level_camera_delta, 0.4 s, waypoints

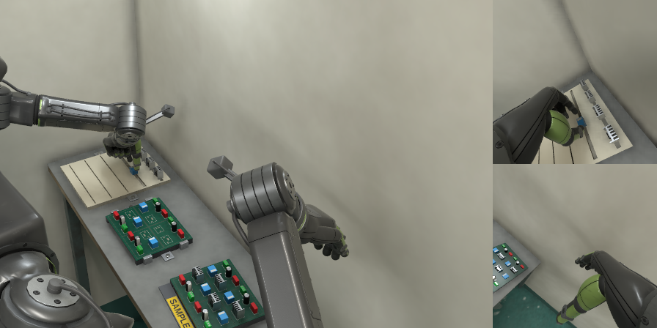R 111 631 616, 0 100 0, 74 0 68, 96, tips 15 -12 123, 21 106 124, 4 106 125, -13 107 122, -28 104 102. L -241 894 1207, 12 99 7, 57 0 -82, 14, tips 15 -26 124, 15 -67 126, 7 -44 75, -10 -41 66, -21 -39 59. Base. Camera 940, 3 59 81, 100 -6 0

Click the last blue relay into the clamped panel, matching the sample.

R500500500500500500500 L500516500500501499501t500500500i500500500m499500500r500500499l500500500 B500500500
